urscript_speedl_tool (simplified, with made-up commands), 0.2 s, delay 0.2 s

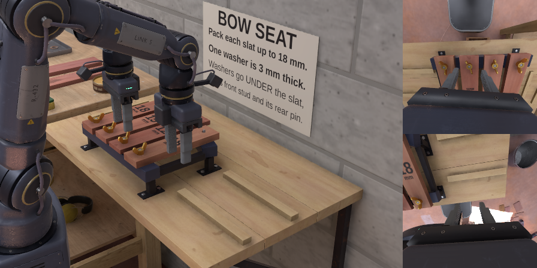R -51 563 1034, 0 100 0, 56 0 -83, 45. L -195 588 1239, 0 100 0, -50 1 87, 53. Base. Camera 735, 0 45 89, 100 1 0

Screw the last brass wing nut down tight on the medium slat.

right: speedl(in_tool([0.000, 0.000, 0.000, 0.00, 0.00, 0.00]), a=5)
right: rq_move(152)
left: speedl(in_tool([-0.015, 0.065, -0.101, 0.00, -0.01, -1.41]), a=5)
left: rq_move(93)
set_base([0.000, 0.000, 0.00])
